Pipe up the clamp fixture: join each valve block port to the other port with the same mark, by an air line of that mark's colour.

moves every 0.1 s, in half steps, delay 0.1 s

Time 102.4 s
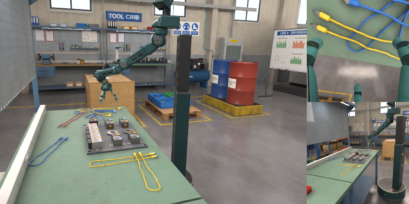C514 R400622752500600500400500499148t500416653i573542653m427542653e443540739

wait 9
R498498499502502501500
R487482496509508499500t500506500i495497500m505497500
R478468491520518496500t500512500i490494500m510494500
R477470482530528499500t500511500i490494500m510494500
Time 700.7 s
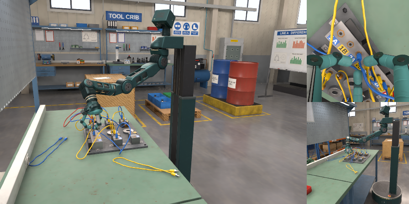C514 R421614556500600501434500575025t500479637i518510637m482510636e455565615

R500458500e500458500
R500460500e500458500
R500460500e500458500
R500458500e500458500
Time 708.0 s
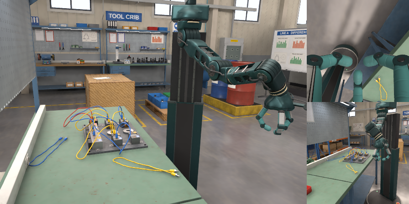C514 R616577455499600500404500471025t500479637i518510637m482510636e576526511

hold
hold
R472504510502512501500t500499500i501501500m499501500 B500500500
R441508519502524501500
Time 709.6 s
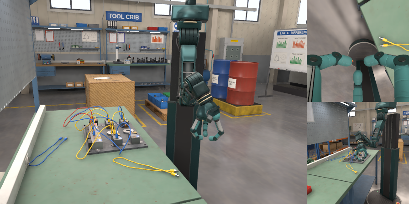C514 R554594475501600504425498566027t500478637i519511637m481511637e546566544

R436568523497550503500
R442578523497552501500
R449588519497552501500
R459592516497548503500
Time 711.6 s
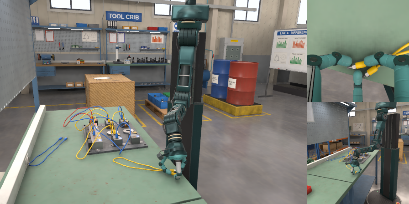C514 R527639480500600500481500598027t500478637i519511637m481511637e542572560

hold
hold
hold
Rt500505500i495497500m504497500
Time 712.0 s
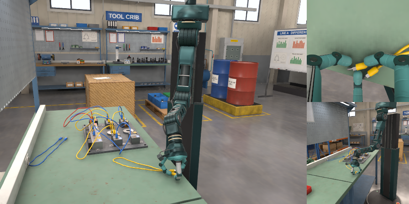C514 R527640480500600500481500598027t500478637i519511637m481511637e542572560

hold
Rt500505500m504497500
Rt500504500i500500499m500500499
Rt500504500m499500500
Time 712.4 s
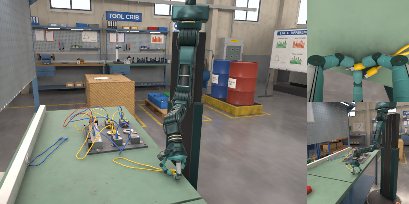C514 R527640480500600500481500598018t500484637i516509637m484509637e542572560

Rt500504500
Rt500504500
Rt500504500
Rt500504500
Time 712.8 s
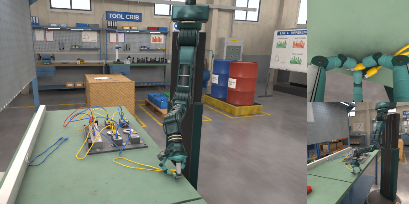C514 R527640480500600500481500598016t500488637i516509636m484509637e542572560

Rt500501498i498499499m503498498
Rt500504496i493496496m508495495
Rt500507493i489494492m513493491
R500498500t500508493i489494492m513492490
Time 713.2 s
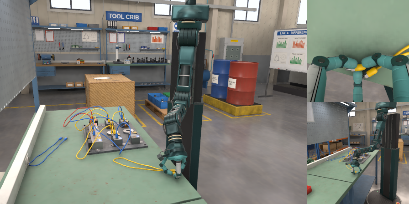C514 R527640480500600500481500598013t500490636i514508635m484509636e542572560

R500492500t500507494i492495494m514492490
R493484496t500506496i495497497m514492491
R483480488i496498498
R464482474500502500500
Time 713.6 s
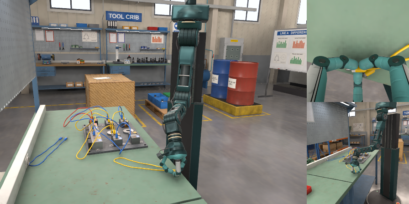C514 R526638479500600500481500598010t500492635i510506633m483510636e542572560

R444492458500506500500
R442504458500506500500
R459514472499504502500
R481518487i496499497m514491490
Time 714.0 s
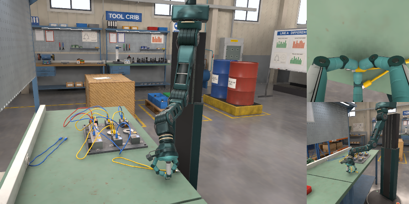C514 R516637471500600500484500599010t500492635i510506633m483510636e537568550

R495516496500502500500i496499497m514490490
R500508500i496499497m514490490
Ri496499497m514490490
Ri496499497m514490490
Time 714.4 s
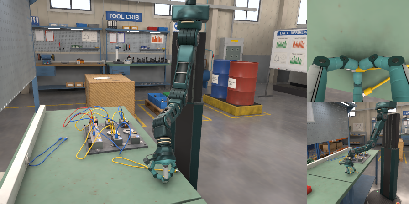C514 R514640470500600500485500599010t500492635i510506633m483510636e535566547

Ri496499497m514490489
Rt499506495i496500497m514490489
R500500500t500503498i498500499m507494496
Rt500500501i499500500m501500500
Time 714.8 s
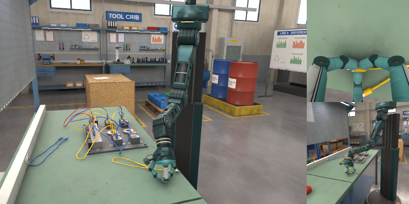C514 R514640470500600500485500599010t500492635i510506633m483510636e535566547

Rt500499500i501501500m499500500
Rt500498500i502501500m499501500
Rt500497499i503501499m499501499
Rt500497500i503502500m498501500
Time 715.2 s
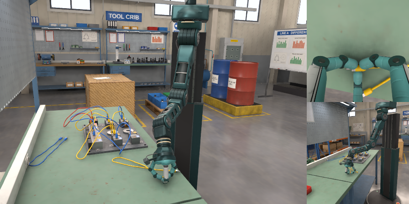C514 R514640470500600500485500599013t500490636i511506634m482511637e535566547

Rt500491500i505503501m496502500
Ri504502502m498501500
Rt500493501i503502502
Rt500497501i502501502m502499500
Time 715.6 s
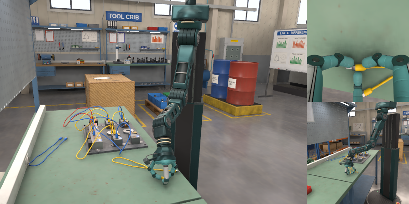C514 R514640470500600500485500599024t500482636i516509635m479512636e535566547

R500486500496496499500m503498500
R499462502489488494500
R498450506480478489500
R497454508473470487500
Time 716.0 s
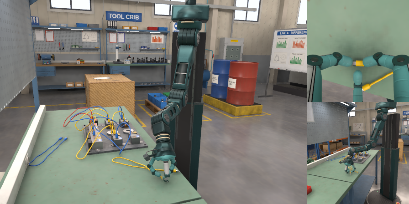C514 R514634470503600494479506598024t500479637i517510636m482511636e535567550

R497462509467466485500
R496472513465464484500
R496484520465464484500
R494498530465464484500
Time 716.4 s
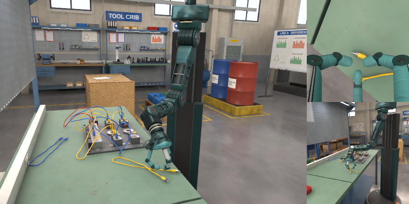C514 R514627472518594473457533584024t500479637i517510636m482510636e532570557

R494514532469470486500
R495526528476478490500
R498524520485486493500
hold
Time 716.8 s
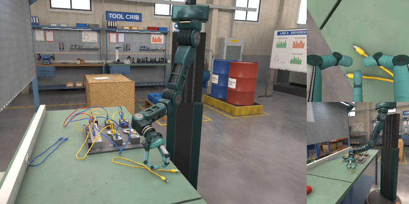C514 R513630478534585459446553566024t500479637i517510636m482510636e527569559

R500502500498498499500
hold
R500500500
hold
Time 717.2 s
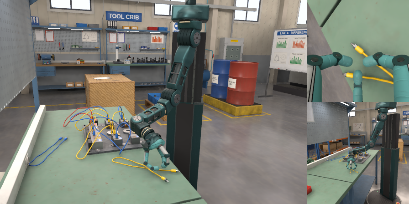C514 R513631479535584458446555564024t500479637i517510636m482510636e526569559

R503506492
R508514477
R511520466502502501500
R513522460
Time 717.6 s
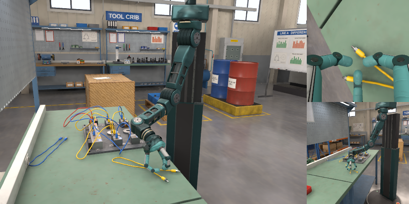C514 R514633476535584458446555564024t500479637i517510636m482510636e525568557

R510524470
R502522486
R499516497
R499512502
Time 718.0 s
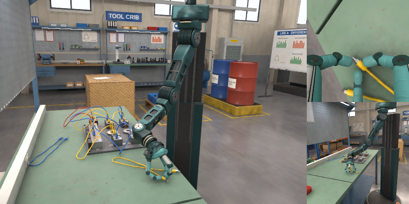C514 R516638470535584459446554565024t500479637i517510636m482510636e522564550

R501508503
hold
hold
Rt500505500i496498500m504498500
hold
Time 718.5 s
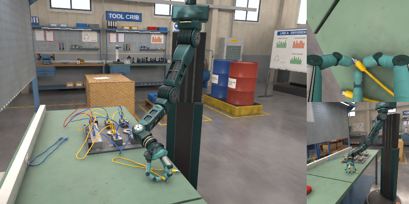C514 R516639471535584459446554564024t500479637i517510636m482510636e521563549

Rt500505500i496498500m504498500
R500502500t500504500i496498500m504498500
Rt500504500i496498500m504498500
Rt500499500i499500500m501500500
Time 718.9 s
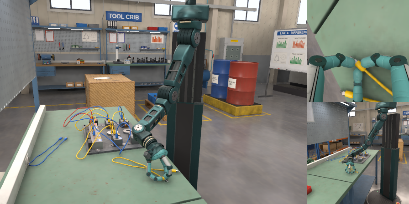C514 R516639471535584459446554565014t500485637i513508636m486508636e521563549

Rt500501498i496498496m504498496
Rt500502498i495497496m504497496
Rt500503498i495497496m505497496
hold
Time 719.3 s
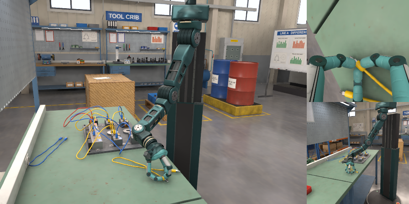C514 R516639471535584459446554565012t500487635i513507636m487508636e521563549

R500498500i494496496m506496496
R500492500t500502499i493496495m507496495
R500482500i492496495m508496495
R502474501i491495494m509495494
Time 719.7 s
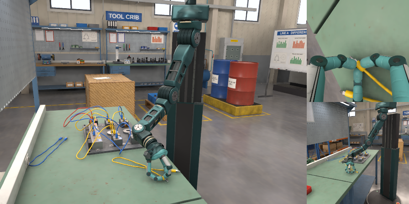C514 R516638471535584459446554565011t500488634i513507636m487508636e521563549

R500460500502502501500t500503498i491495493
R498442499503508503500i490495493m510495493
R494422504504514506500t500504498i489494492m511494492
R491408516506516506500t500504497i489494491
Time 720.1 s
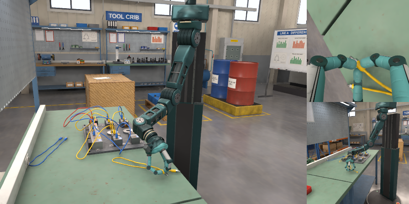C514 R516629471533585459447552567011t500488634i512507636m487508636e526567555

R483400526506518506500t500505497i488494491m512494491
R469396536508522507500m512494491
R460396546510524509500t500501500i488494490
R454402556510524509500t500500501i487494490m512494490
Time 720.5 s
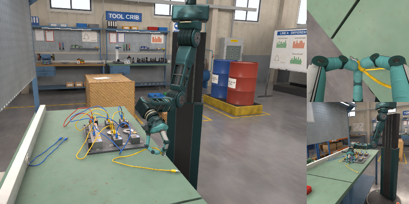C514 R511608476522589460455546576008t500492632i512507636m487507636e532571564

R449408565510524509500t500499502i487494490m513494490
R445414570511524510500i487494490m513494490
R443418576511526510500i487494490m513494490
R442424580511526510500t500499503i487494490m513494490
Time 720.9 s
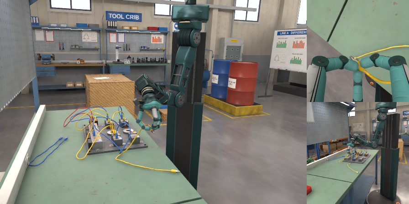C514 R500588490508593463467537587008t500492632i512507636m487507636e532572567

R441432584513526513500i487495490m513494490
R439440589513526513500i486495489m513495490
R442450594515528511500i486495489m514495490
R445464602517530512500t500499502i486495489m514495489
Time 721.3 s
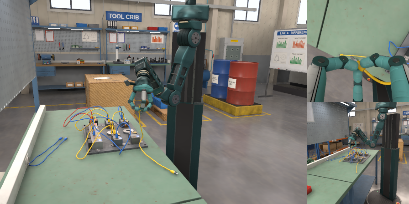C514 R486573509493595471483528594008t500492632i512507636m487507636e525571568

R452480608518530510500i486495489m514495489
R459504613520528509500i486495489m514495489
R467528613521528507500i486495489m514495489
R479548609524526504500i486496489m514495489
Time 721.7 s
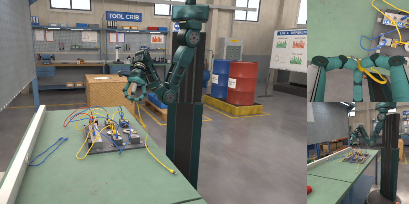C514 R475569532480597486503515599009t500490634i512507636m487507636e521570572

R486562601528522499500i486496489m514496489
R490574594532518492500i486496489m514496489
R494584589534514486500i486496488m514496489
R498590583536512480500t500500501i486496488m514496489
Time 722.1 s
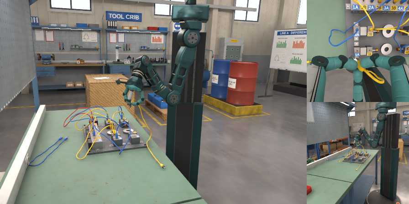C514 R472582556481598508521496598009t500490634i512507636m487507636e529573579

R498596575539510477500i486496489m514496489
R497604560541508471500t500500502i486496489m514496490
R496606543542506470500i486496489m514496490
R495590522533504475500t500499502i486496489m514496490
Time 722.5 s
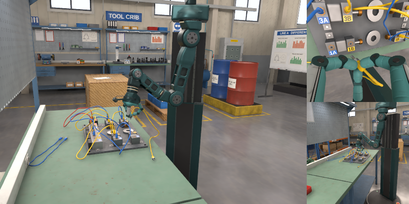C514 R471603573500593537525464590009t500490634i512507636m487507636e533574580

R497564503522502484500i485496489m514496490
R501532498511502493500i486496488m514496489
R503510499t500501500i485496489m514496490
Ri486496489m514496490
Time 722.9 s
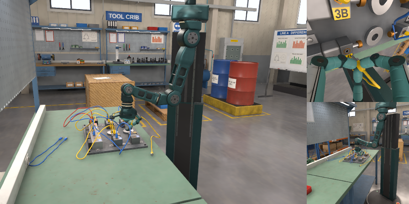C514 R471617576514583554521445581010t500488635i512507636m487507636e529573578

Ri486496489m514496490
Ri486496489m514496490
Ri486496489m514496489
Ri486496489m514496489
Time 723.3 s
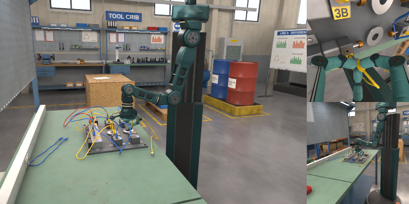C514 R471617576513584553521445581010t500488635i512507636m488507636e529573578

Ri486496489m514496489
Ri486496489m514496490
Ri486496489m514497490
Ri486496489m514497490
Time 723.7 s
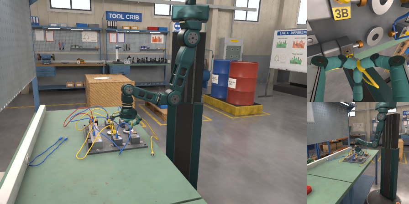C514 R471617576513584553521445581010t500488635i512507636m488507636e530573578

Ri486496490m514497490
Ri486496490m514497490
Ri486496490m514497490
Ri486496490m514497490
